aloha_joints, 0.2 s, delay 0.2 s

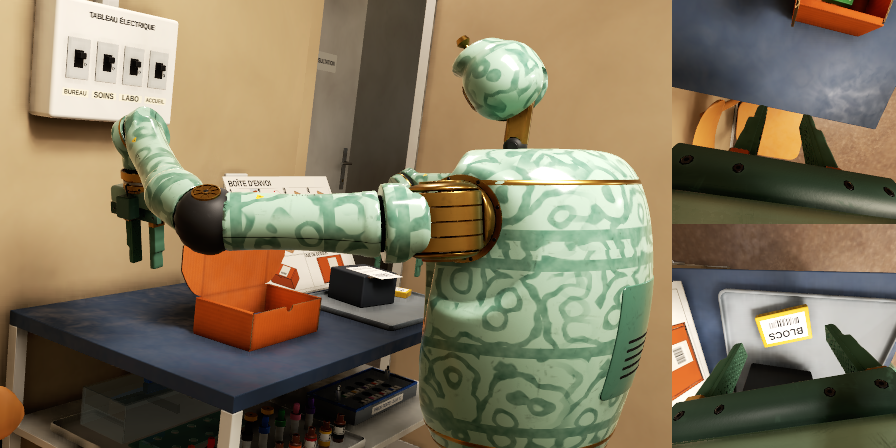R joints 104 60 -107 60 -111 98 -134, 534 -530 953, -1 -1 -100, -97 -24 1, 94. L joints 87 37 -58 71 130 -133 -11, 588 272 1042, 0 -16 -99, -100 1 -1, 40. Torso joints 313. Base. Camera -373 1201 1317, 53 -84 -14, -83 -55 12
[1.519, 0.648, -1.020, 1.235, 2.271, -2.322, -0.192, 0.36, 1.815, 1.043, -1.876, 1.056, -1.945, 1.708, -2.338, 0.85, 0.313, 0.000, 0.000, 0.000]

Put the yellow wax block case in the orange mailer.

[1.519, 0.648, -1.020, 1.234, 2.270, -2.322, -0.193, 0.36, 1.795, 1.044, -1.870, 1.057, -1.938, 1.683, -2.326, 0.85, 0.314, 0.000, 0.000, 0.000]
